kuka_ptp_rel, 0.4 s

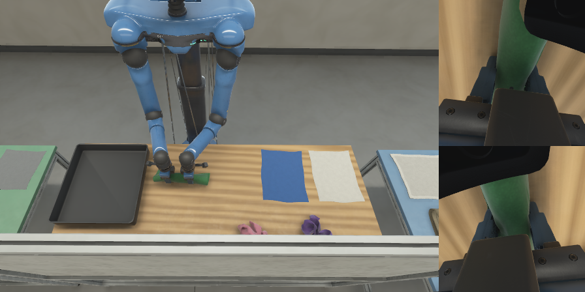R joints -17 4 100 0 -104 -73, 444 -103 29, 0 0 -100, 100 0 0, 46. L joints -28 10 93 0 -103 -62, 448 23 29, 0 0 -100, -100 0 0, 42. Torso joints 756. Base. Camera 1025 182 1278, -54 0 -84, -1 100 1

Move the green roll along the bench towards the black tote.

R: PTP_REL {A1 -0.02, A2 0.00, A3 0.07, A4 0.01, A5 -0.10, A6 -0.19}
R: GRIP(53.6)
L: PTP_REL {A1 0.01, A2 -0.02, A3 0.09, A4 0.04, A5 -0.13, A6 0.09}
L: GRIP(62.0)
